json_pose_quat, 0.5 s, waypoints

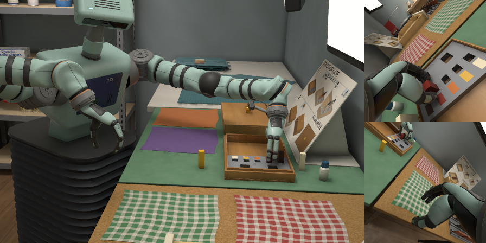R 486 -300 142, 0 0 -100, 96 30 0, 44, tips 13 11 104, 20 67 105, 5 68 105. L 746 119 50, -3 0 -100, -52 85 1, 29, tips 13 -18 105, 21 -60 106, 6 -60 105. Base. Camera 1278 -1058 553, -56 77 -30, 80 59 1
{"right": {"position": [0.486, -0.300, 0.142], "rotation": [0.000, 0.593, 0.805, 0.001], "gripper": 0.044, "thumb": [0.013, 0.011, 0.104], "index": [0.020, 0.067, 0.105], "middle": [0.005, 0.068, 0.105]}, "left": {"position": [0.746, 0.119, 0.050], "rotation": [0.013, 0.272, -0.962, -0.003], "gripper": 0.029, "thumb": [0.013, -0.018, 0.105], "index": [0.021, -0.060, 0.106], "middle": [0.006, -0.060, 0.105]}, "base": [0.000, 0.000, 0.000]}

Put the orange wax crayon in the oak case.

{"left": {"position": [0.745, 0.122, 0.078], "rotation": [0.014, 0.277, -0.961, -0.004], "thumb": [0.013, -0.019, 0.105], "index": [0.020, -0.060, 0.106]}}
